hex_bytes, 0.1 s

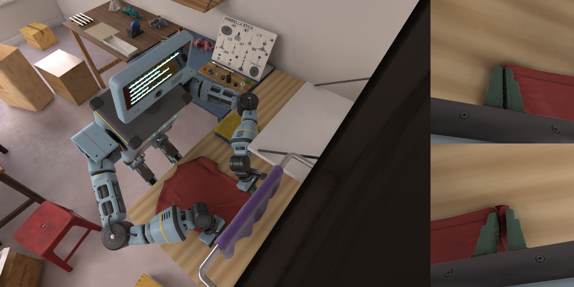R -11 1054 238, 37 88 -29, -60 -1 -80, 13. L 149 1051 457, 38 88 -28, -59 0 -80, 2. Base. Camera 1854, -3 81 58, 100 4 0

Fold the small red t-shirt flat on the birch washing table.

7F7835803800800800A21800800800800800800FE0800800800
